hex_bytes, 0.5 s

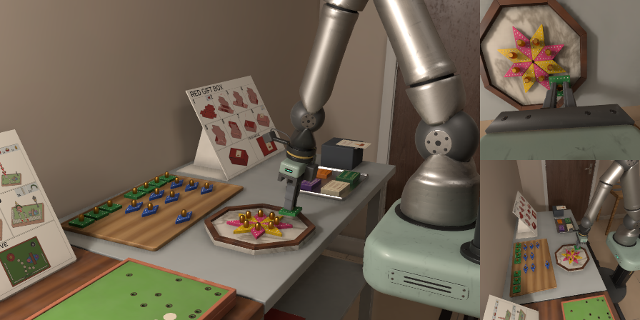R 127 463 1214, -12 98 13, 48 -6 88, 12. Camera 526, 0 28 96, 100 -1 0

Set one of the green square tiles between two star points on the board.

7E87E6902800800800FFF
